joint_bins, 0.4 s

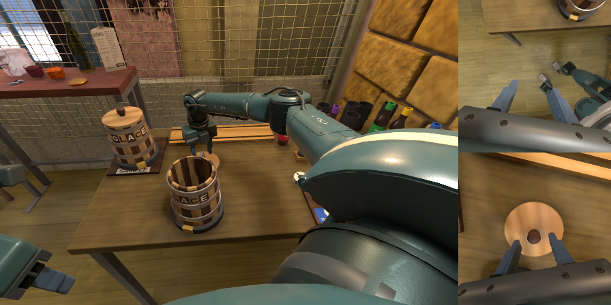R joints 74 41 -86 54 -96 78 27, 576 -372 925, 0 0 -100, -25 -97 0, 51. L joints 82 32 -73 125 88 -99 36, 344 67 1100, 6 -10 -99, -82 -57 1, 60. Torso joints 489. Base. Head -43 41. Camera 91 -57 1425, 55 -51 -66, -68 -73 0

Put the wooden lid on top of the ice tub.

123 123 128 120 128 122 123 117 128 128 128 128 128 128 128 138 128 128 128 128 128 128
